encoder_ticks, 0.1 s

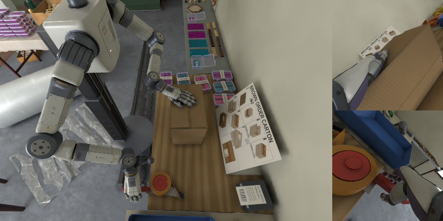R joints -39 49 7 100 4 -66 105, 251 -590 817, 0 -4 -100, 14 -99 4, 37, tips 15 21 124, 20 73 126, 4 72 125, -12 72 121, -27 75 109. L joints 46 8 -96 98 -16 -70 84, 460 -153 948, 38 -17 -91, -83 37 -42, 30, tips 55 -104 74, 26 -143 97, 4 -154 102, -18 -145 97, -40 -122 86. Torso joints 853. Base. Camera 433 -711 1719, -5 56 -82, 100 3 -5
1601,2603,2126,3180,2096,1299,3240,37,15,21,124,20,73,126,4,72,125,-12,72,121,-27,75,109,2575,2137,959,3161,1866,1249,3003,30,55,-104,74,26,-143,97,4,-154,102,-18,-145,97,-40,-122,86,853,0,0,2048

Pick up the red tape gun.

1635,2569,2074,3127,1995,1334,3269,37,15,21,124,20,74,126,4,73,125,-12,72,121,-27,75,109,2577,2133,961,3148,1900,1252,2989,15,51,-104,76,26,-139,101,5,-148,108,-17,-141,102,-40,-122,87,853,0,0,2048
